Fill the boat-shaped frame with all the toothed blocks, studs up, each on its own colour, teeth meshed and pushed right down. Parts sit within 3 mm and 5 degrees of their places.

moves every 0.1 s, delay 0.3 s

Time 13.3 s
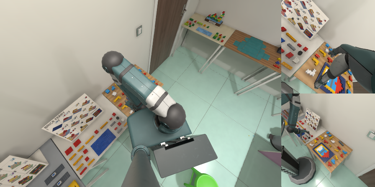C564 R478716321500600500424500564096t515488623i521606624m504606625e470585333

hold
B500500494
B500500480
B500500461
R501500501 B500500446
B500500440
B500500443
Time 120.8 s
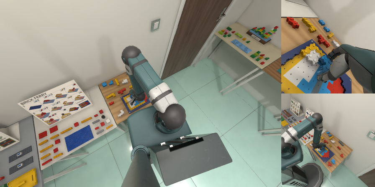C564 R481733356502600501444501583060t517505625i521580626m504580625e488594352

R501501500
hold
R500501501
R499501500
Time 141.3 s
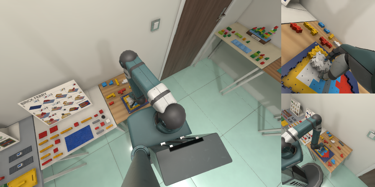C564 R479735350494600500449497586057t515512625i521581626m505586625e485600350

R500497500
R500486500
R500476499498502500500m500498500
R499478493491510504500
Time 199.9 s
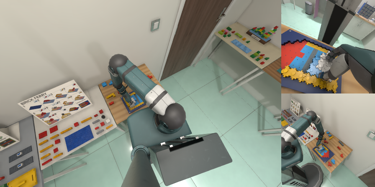C564 R475734350519595525534518407051t515512625i522579625m505578623e473597341

R495512495i498510500m498512504
R495513495502499501500m498514504
Ri498512500m498515504
R495512496m497517505
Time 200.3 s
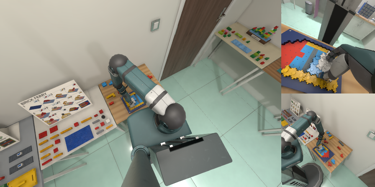C564 R475734349519595525534518408051t515512625i522579625m505577624e472597340

Ri497513500m497518505
Ri497514500m496519505
Rm496520504
Ri499514500m496521504
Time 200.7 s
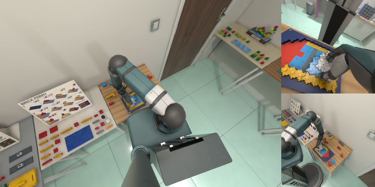C564 R474734349518595525535517408051t515512625i522579625m505577624e472597340

Ri500514499m496522504
R497513495m496522504
R498505495503501500500i500513499m496522504
R499492496503502500500
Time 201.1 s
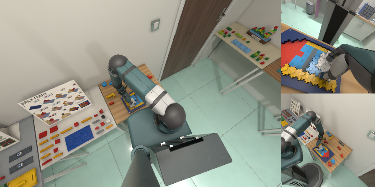C564 R474734350518595525535517408053t515512625i519581626m504579624e473597341

R499487495i501509499m498520502
R497491494i502495500m500512500
R498493493507508500500i502490501m503490499
R501490491516522499500i501490501m503484499
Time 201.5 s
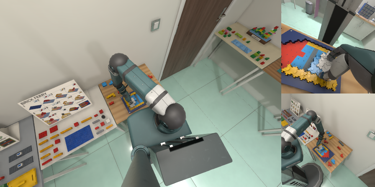C565 R476731350518595525533518407067t515512625i519593625m501595629e474593340

R502490489523533500500m503485498
R503495488523538502500i500497500m501492498
R504500489521541504500
R504502491519543505500
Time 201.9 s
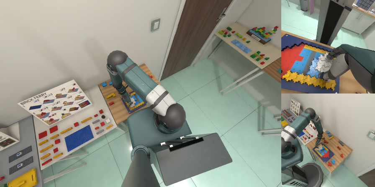C564 R476727347526590536514533407059t515511625i521584626m503588627e473585336

R504502493517544507500
R505502493515544509500
R505501494513545511500
R505500494512546513500
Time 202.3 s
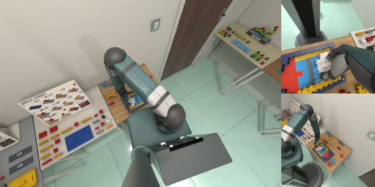C564 R477726343545580540460558429056t515511625i521582625m504583626e473581335

R506500494510547515500
R507500494508548517500
R507500494506548519500
R508500494504547520500
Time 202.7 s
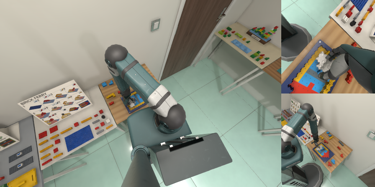C564 R480727339552582522419556482056t515512625i521582625m504583625e476579336

R509504493503546522500
R510511493502545524500
R509513495501535520500
R505510497500518511500
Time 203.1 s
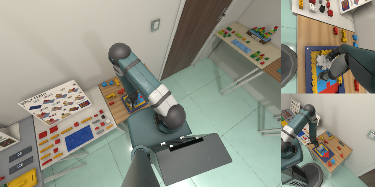C564 R482727336534594497417531546056t515512625i521582625m504583625e479583341

R501509499
R500509500
R500509501
R501510501
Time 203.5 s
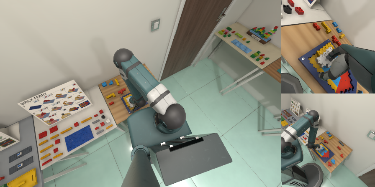C564 R484732333509599489437514577056t515512625i521582625m504583625e479594345

R501510499
hold
Rm500504503
hold
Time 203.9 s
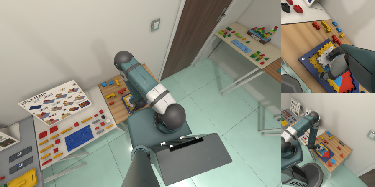C564 R483734334508599491437512577054t515512625i521582625m505580623e479597346

Rm499506504
R502502498t500510500i500488500m499492503
R502493498t500511500
R495490501498499499500t500501500i500500499m500500501
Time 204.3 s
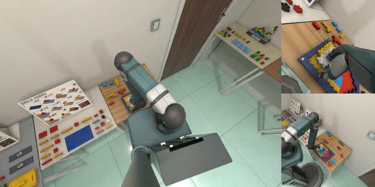C564 R483734334507599491437511577054t515512625i521582625m505579623e479597346

R484492507499499501500t500507499i500496499m500498499
R469498515500499503500t501513497i500492498m500495498
R452500523500499504500t500504500i500496501m500495500
R443500528500500505500t500501500i500501500m500500501
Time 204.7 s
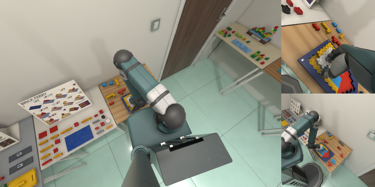C564 R481731335508599490436512576042t515518625i521575625m504576625e478593344

R441500528500501506500t500505499i500498500m500498500
R443501527500501507500t500498500i500500501m500499500
R443501527500502507500i500500501
R442501527500502507500
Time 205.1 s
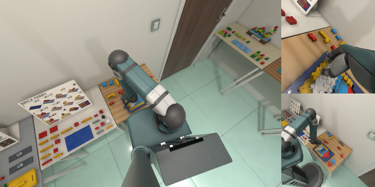C564 R459732346501599490435508576030t515526624i521571625m504572625e473589338

R441500528500503507500
R448500525500503507500
R461500519500502506500
R477500511
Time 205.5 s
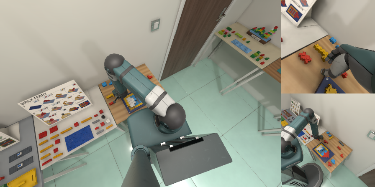C564 R434732358491599490437502578031t515524624i521570626m504570625e469592335

R491500504
hold
hold
hold
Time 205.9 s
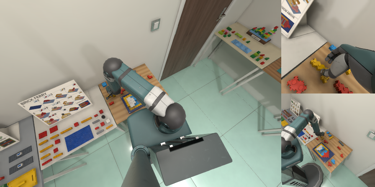C564 R422732363486598490439499579032t515524624i521571626m504570625e468596334

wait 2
R500508500
R500516500
R500518500
R500515500
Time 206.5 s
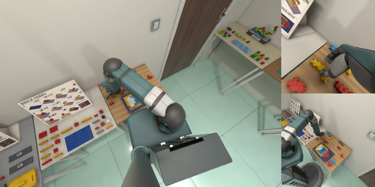C564 R422732363486598490439499579032t515524624i521571626m504570625e467597334

R500510500
hold
hold
hold
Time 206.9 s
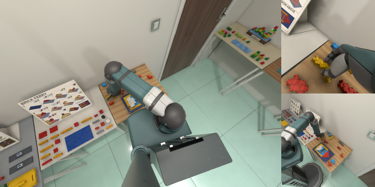C564 R422739363486598490439499579032t515524624i521571626m504570625e467603334

Rt500504500i500494499m500495500
hold
hold
Rt500499500i500500501m501500500
Rt500502500i500498500m500499500
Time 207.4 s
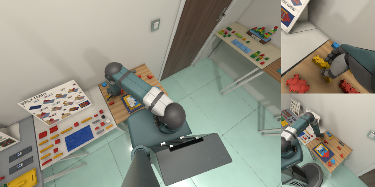C564 R422740363486598490439499579028t515525624i521568625m504568625e467603334

Ri500499500
Ri500497499
Ri500501500
R501500500498504503500t500502500i500498500m500499500
R502500501494512507500
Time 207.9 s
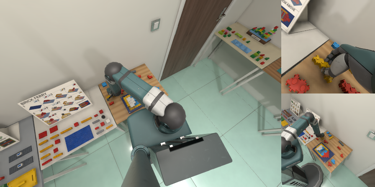C564 R422740363486598490439499579021t515528624i521564625m504565625e467603334

R502501501493513507500t500503500i500497500
R501500501496508504500m500499500
hold
Rt501502499
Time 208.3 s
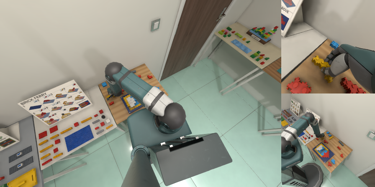C564 R422740363477596486449500586020t515529624i521564626m504564625e467604335

Rt500501499
Rt500501500i500499500
R500500500500500500500t500500501i500501500
Rt500498500i500503500m500503500
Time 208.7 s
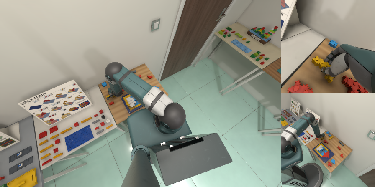C564 R422740363476596486451501587019t515529624i521563626m504564625e467604335

Rt500497500i500504500m500504500
Ri500503500
Rt500499500i500502500
hold
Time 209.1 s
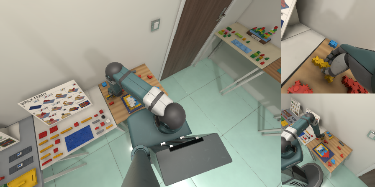C564 R422740363476596486451501587023t515527624i521566626m504566625e467604335

hold
Rt501505500i500496500m500495501
hold
Ri500496500
Rt500503500i500495500m500494499
Rt500504500m500494499
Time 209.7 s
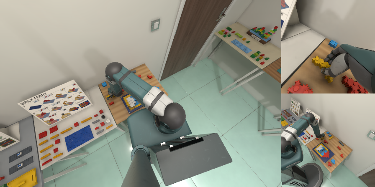C564 R422740363476596486451501587020t515529624i521565626m504564626e467604335

Rt500506499m500494499
Rt501509498i500495499m501493498
Rt501511497i500494499
hold
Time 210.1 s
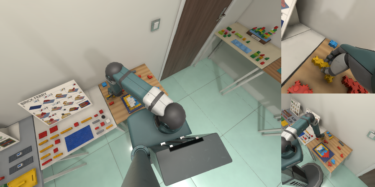C564 R422740363476596486451501587018t515529625i521562626m504561626e467604335

Rt500512497m500494498
hold
hold
R500491500
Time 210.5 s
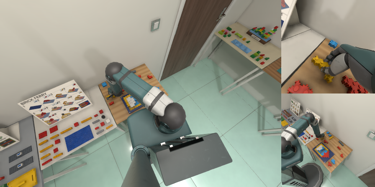C564 R422740363476596486451501587017t516529625i522562627m504561627e467604335

R501480499500499499500
R503467497501495495500
R506458495503489490500
R511454490505479483500
R517455486505470476500
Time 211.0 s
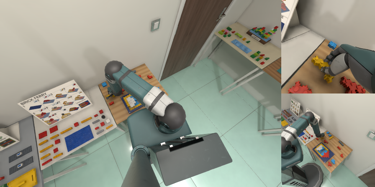C564 R423734363477596485450501586017t516530625i522562627m504561627e468596334

R519457484504465474500
R519459483503464476500
R519462482502462477500
R521466481500459477500
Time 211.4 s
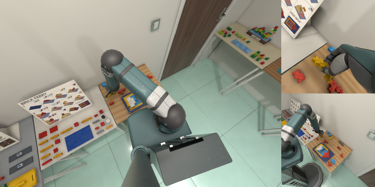C564 R430716359508599490426513566017t516530625i522562627m504561627e472574329

R523477481498457478500
R524489481496456479500
R525497481494456481500
R526500481492456482500
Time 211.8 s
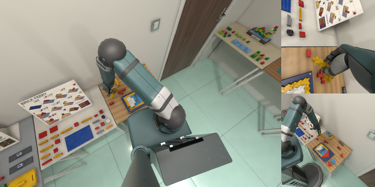C564 R440701352541591507410539518017t516530625i522562627m504561627e476561323

R527501482490456484500
R528501482488456486500
R528502483486457487500
R528505483484458489500
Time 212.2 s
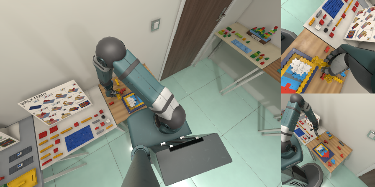C564 R451699345552580530430560461016t516530625i522562627m504561627e475561321

R527515485482461490500
R526526486481463492500
R527537487479464494500
R527543487477465495500
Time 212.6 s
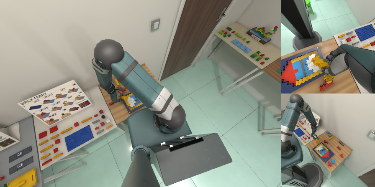C564 R462700338542580544479555419016t516530625i522562627m504561627e472564321

R527545488475467496500
R526544489474470498500
R522536491478477499500
R515525494484485500500
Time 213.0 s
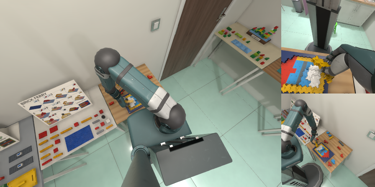C564 R473717333528590535529526408016t516530625i522562627m504561627e467581327

R507513497491492501500
hold
R500500499
hold
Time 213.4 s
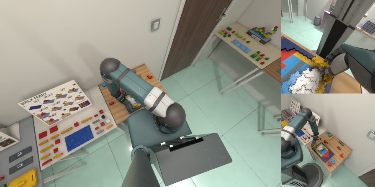C564 R481730328522597514556500417016t516530625i522562627m504561627e466595331

hold
hold
hold
hold
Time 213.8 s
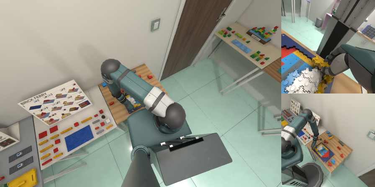C564 R481731328521597514557499418016t516530625i522562627m504561627e466595331

R501504500501501499500
R501507500501502498500
R501507500
hold
R500501501
R500501501500501500500
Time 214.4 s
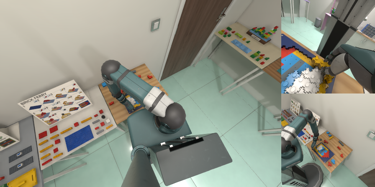C564 R481733328523596514555499417016t516530625i522562627m504561627e466597331

R500501500
R500501499500500500500
hold
R500501499
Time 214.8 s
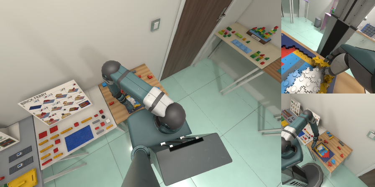C564 R481733328523596514555499416016t516530625i522562627m504561627e466598332

R501501500
R501501500
R501502500
R500503500
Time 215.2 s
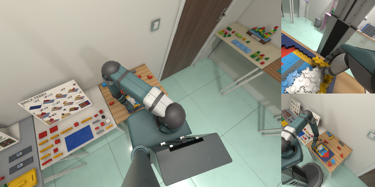C564 R481734328523596514555499416016t516530625i522562627m504561627e465598331

R500503500
R499503500
hold
hold
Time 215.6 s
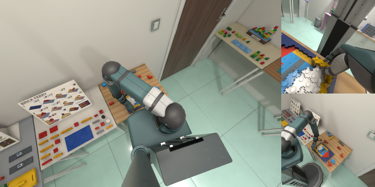C564 R481735328523596514555499416016t516530625i522562627m504561627e465599332

R500501501t497502499
Rt497503499
Rt498503499i500495499m500495498
Rt500502500i500499500m500499500
